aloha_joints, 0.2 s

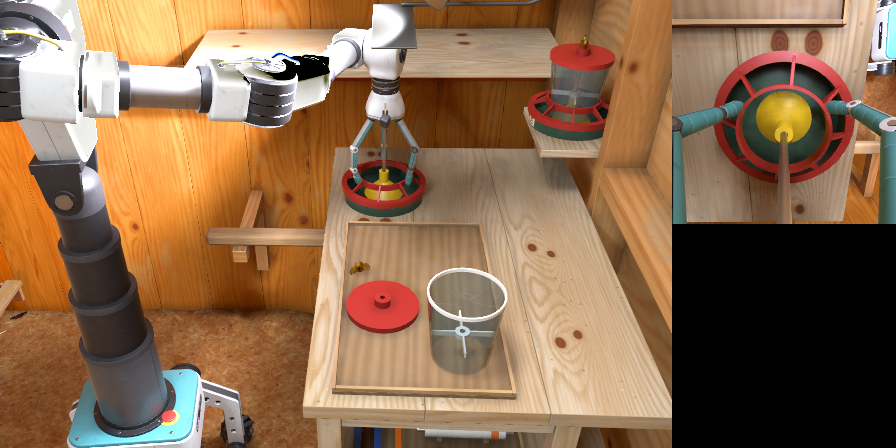R joints 77 -9 -90 55 78 -85 -78, 630 167 60, 0 0 -100, -79 61 0, 111, tips 0 -61 199, 53 31 200, -54 32 200. Torso joints 447. Base. Camera 449 -1154 840, 4 82 -57, 100 -7 -2
[1.352, -0.154, -1.566, 0.967, 1.366, -1.476, -1.355, 0.63, 0.000, -0.061, 0.199, 0.053, 0.031, 0.200, -0.054, 0.032, 0.200, 0.447, 0.000, 0.000, 0.000]

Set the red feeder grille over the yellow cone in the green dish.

[1.352, -0.154, -1.565, 0.966, 1.366, -1.476, -1.348, 0.55, 0.000, -0.052, 0.199, 0.041, 0.023, 0.200, -0.042, 0.025, 0.200, 0.447, 0.000, 0.000, 0.000]
